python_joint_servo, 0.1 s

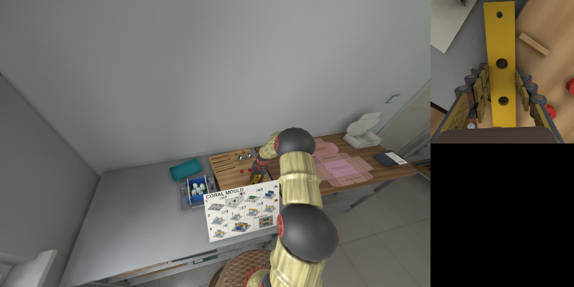R joints 16 31 36 81 1 33 -153, 606 -160 909, -1 1 -100, 68 73 0, 39. Torso joints 338. Base. Camera 62 181 1834, 71 -7 -70, -10 -99 0
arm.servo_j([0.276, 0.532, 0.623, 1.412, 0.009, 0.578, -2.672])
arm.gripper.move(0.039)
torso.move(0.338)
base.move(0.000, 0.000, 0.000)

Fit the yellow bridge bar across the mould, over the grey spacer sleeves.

arm.servo_j([0.274, 0.523, 0.621, 1.417, 0.009, 0.583, -2.670])
arm.gripper.move(0.028)
